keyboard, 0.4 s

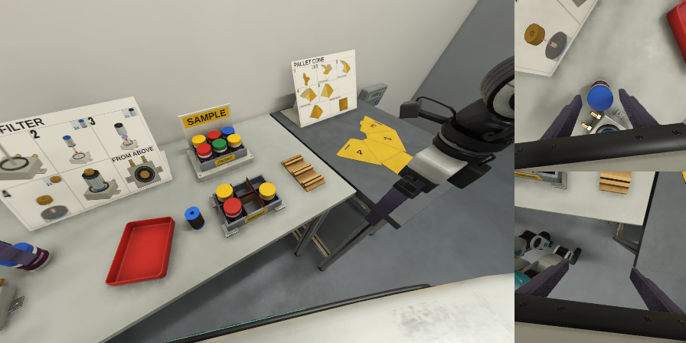R 305 337 200, 0 100 0, 88 0 48, 128. L -589 440 128, 0 100 0, 96 0 -28, 77. Base. Camera 516, 0 75 66, 100 0 0

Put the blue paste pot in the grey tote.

L> f1 x37
